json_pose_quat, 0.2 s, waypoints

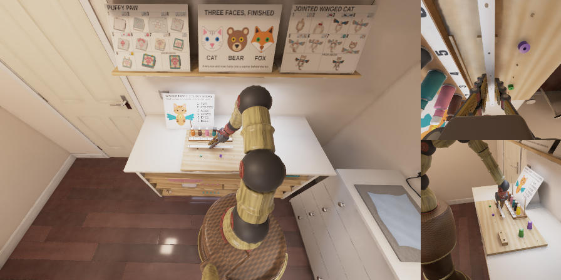R 571 -165 931, 27 46 -85, -86 52 1, 17. Base. Camera 44 149 1812, 52 -30 -80, -50 -87 0
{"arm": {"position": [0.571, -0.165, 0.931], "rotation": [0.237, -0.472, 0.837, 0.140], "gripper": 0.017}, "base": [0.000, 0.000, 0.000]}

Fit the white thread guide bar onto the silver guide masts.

{"arm": {"position": [0.572, -0.165, 0.970], "gripper": 0.000}}
